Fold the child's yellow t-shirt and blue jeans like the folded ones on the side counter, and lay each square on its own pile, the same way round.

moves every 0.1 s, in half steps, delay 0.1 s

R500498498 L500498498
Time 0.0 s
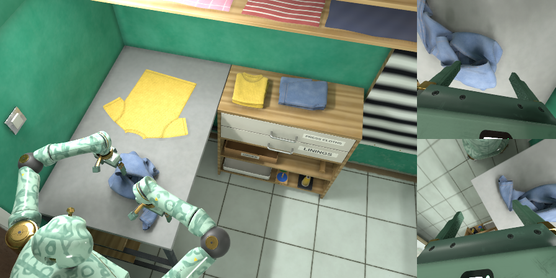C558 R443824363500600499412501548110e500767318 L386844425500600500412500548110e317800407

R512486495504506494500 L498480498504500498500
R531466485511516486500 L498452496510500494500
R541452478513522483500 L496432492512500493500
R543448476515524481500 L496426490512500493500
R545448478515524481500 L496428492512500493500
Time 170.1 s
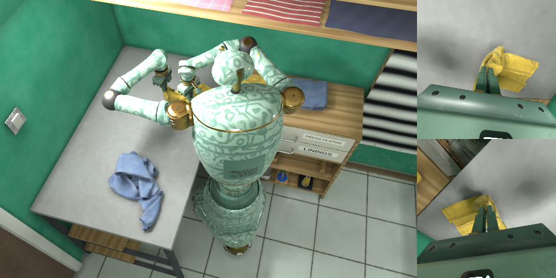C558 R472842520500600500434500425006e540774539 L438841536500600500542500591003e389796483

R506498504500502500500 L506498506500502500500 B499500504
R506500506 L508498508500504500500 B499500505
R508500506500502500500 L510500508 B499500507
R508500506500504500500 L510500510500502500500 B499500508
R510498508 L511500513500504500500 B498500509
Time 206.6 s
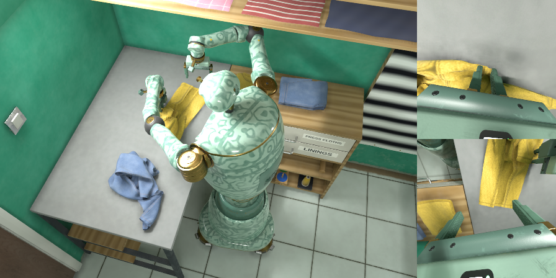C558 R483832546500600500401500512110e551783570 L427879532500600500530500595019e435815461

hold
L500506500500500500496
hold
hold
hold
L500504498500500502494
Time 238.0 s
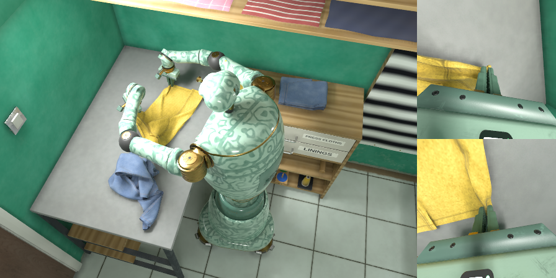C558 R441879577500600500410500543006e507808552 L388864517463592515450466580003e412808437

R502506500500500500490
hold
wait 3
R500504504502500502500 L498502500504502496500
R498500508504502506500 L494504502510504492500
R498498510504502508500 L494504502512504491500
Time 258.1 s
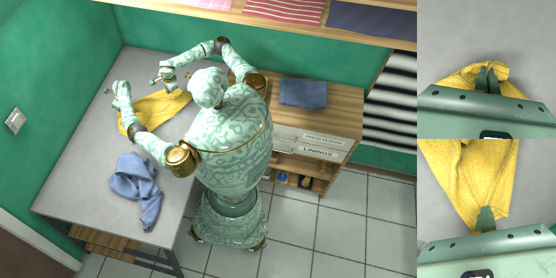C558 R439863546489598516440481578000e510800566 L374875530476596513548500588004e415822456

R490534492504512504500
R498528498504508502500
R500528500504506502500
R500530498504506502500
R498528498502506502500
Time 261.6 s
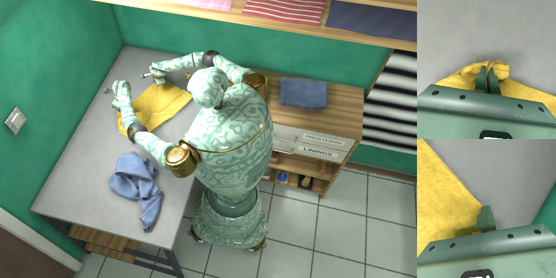C558 R417878586476587543456451576000e500811558 L374875530476596513548500588004e415822456

R493476516
R500456506
R502448502
R504448498498498500518e511478513
R519452483492492494500
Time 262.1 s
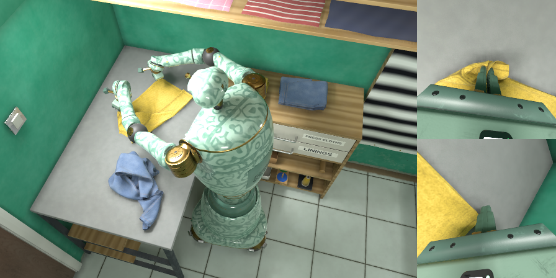C558 R416868588476587543456451575006e501806559 L374875530476596513548500588004e415822456

R536452468487486487531
R544452460485482485500
R546454458483482485518
R546454458483482483500
R546454458483482483519
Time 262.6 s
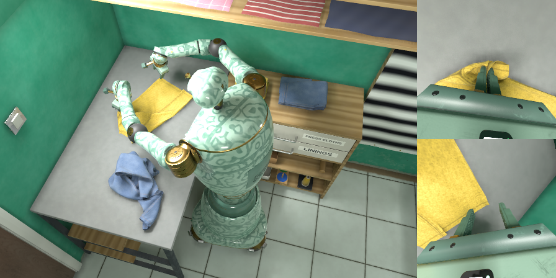C558 R427856579482594527440467573055e509797566 L374875530476596513548500588004e415822456

R548454456481482483500
R548454458481482483518
R546454458481480483500
R546454458483482483518
R548452456483482483500
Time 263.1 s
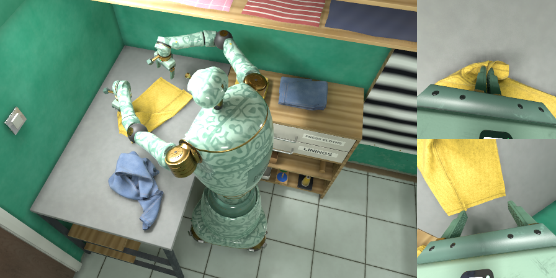C558 R439843568493599509425489565110e515787568 L374875530476596513548500588004e415822456

R546454460483482483500
R527472475488490489500
hold
R502500498498500498500
hold
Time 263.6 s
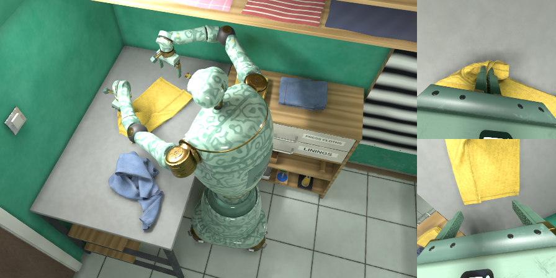C558 R445837562500600500419500559110e517783568 L374875530476596513548500588004e415822456

L500498498500500500510
L498498500500500502506
L496498502502500502513
L496496504504500502500
L496496504504500504510
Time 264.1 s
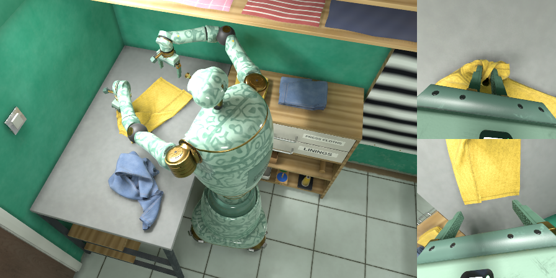C558 R445837562500600500419500559110e517783568 L373875530474596514548500588020e415822456

L498496504502500504500
L496496502502500504503
L494486504504500506500
L492478504504500506503
L490474504504500506500
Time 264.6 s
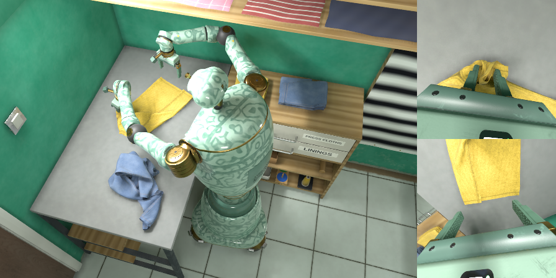C558 R445837562500600500419500559110e517783568 L372872532470594517548500588036e414822455

L490472504504500506504
L492472506504500506500
L494472504504498506506
L504472490502486500500
L517468477502476494507
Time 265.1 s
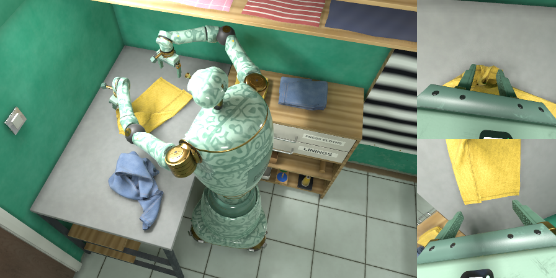C558 R445837562500600500419500559110e517783568 L370865532465592518544499590046e413821454

L523468471500472490500
L525470469501470488506
L525470469501470488500
L525470469501470488506
L525470471501470488500
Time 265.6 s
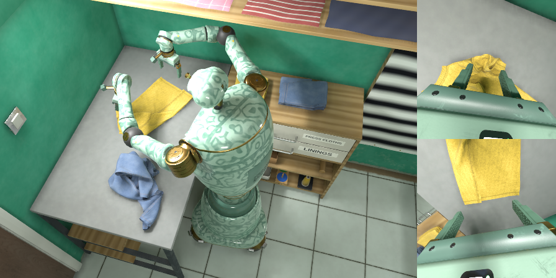C558 R445837562500600500419500559110e517783568 L377856524470595511518494598065e411822450

L525470471501468488507
L525470471501468488500
L527470471501470488506
L527468471499470488500e483482487
L525468471499470488506e471466481
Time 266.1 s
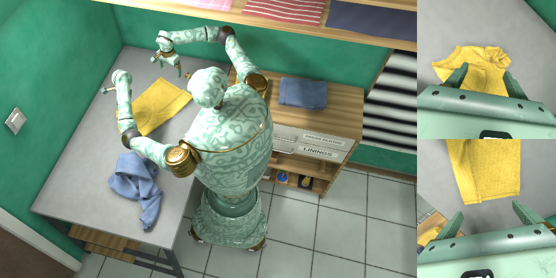C558 R445837562500600500419500559110e517783568 L383848517478597505489492599078e408821448

L525470471501470488500e465458474
L527470469501470488507e465452470
L527468469501470488500e467446470
L527468471501470488506e471444471
L527470471499470486500
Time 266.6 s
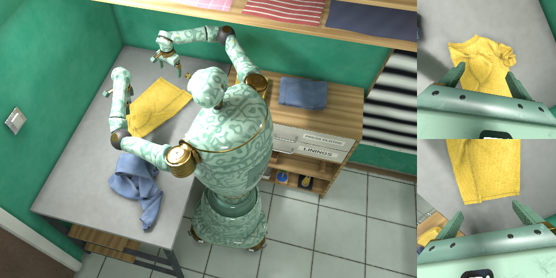C558 R445837562500600500419500559110e517783568 L390840509486599502461493592097e400809440

L527468469499470486506
L527468471501470488500
L527468471501470488507
L527468471501470486500
L525470475501472488500
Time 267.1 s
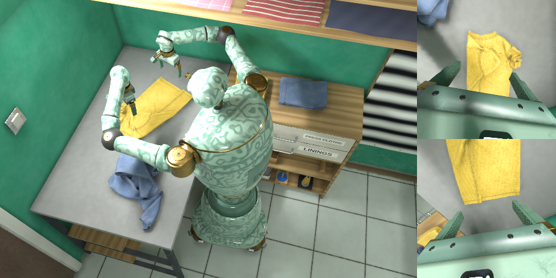C558 R445837562500600500419500559110e517783568 L397832502497600500437498577110e395798433

L517480485500482492500
hold
hold
hold
R512520499500500500487 L496524510500512500487
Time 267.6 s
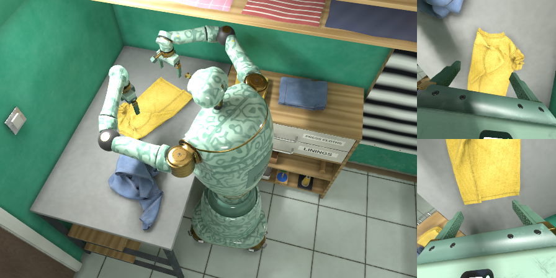C558 R445837562500600500419500559110e517783568 L399829500500600500431500572110e394795431

R524540497500502500473 L491550520500526500475
R528550499500504500500 L489562526500530500500
R526550499500504500487 L489562526500530500487e519564525
R526548497500504500500 L489562524502530502500
R526548497500504500487 L489560524502530502487
